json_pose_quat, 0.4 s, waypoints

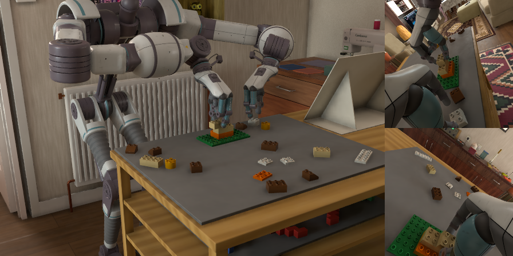R 647 46 76, -1 -2 -100, 100 -9 -1, 15, tips 21 33 153, 23 82 155, 9 55 80. L 612 240 64, 0 -1 -100, -32 95 -1, 22, tips 21 -29 153, 22 -87 155, 9 -55 93. Base. Camera 1788 -888 546, -77 55 -32, 59 81 -2
{"right": {"position": [0.647, 0.046, 0.076], "rotation": [0.003, 0.737, 0.676, -0.008], "gripper": 0.015, "thumb": [0.021, 0.033, 0.153], "index": [0.023, 0.082, 0.155], "middle": [0.009, 0.055, 0.080]}, "left": {"position": [0.612, 0.240, 0.064], "rotation": [0.003, 0.160, -0.987, 0.005], "gripper": 0.022, "thumb": [0.021, -0.029, 0.153], "index": [0.022, -0.087, 0.155], "middle": [0.009, -0.055, 0.093]}, "base": [0.000, 0.000, 0.000]}

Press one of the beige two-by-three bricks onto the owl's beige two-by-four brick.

{"right": {"position": [0.646, 0.046, 0.089], "gripper": 0.020, "thumb": [0.021, 0.028, 0.153], "index": [0.022, 0.087, 0.155], "middle": [0.009, 0.055, 0.079]}, "left": {"thumb": [0.021, -0.028, 0.154], "middle": [0.009, -0.054, 0.093]}}
